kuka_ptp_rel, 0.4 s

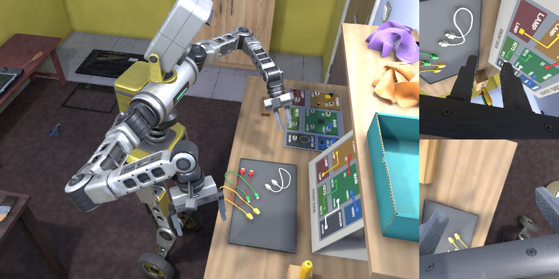R joints 127 80 -98 107 -91 105 -108, 397 -433 341, 27 -16 -95, -73 -68 -9, 110. L joints 72 73 -78 122 77 -43 141, 466 196 189, 52 -49 -70, 84 15 52, 30. Torso joints 480. Base. Camera 637 -898 1167, -30 64 -70, 91 42 0

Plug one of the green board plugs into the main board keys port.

L: PTP_REL {A1 -6.89, A2 -14.67, A3 1.64, A4 -4.98, A5 -7.90, A6 7.37, A7 22.52}
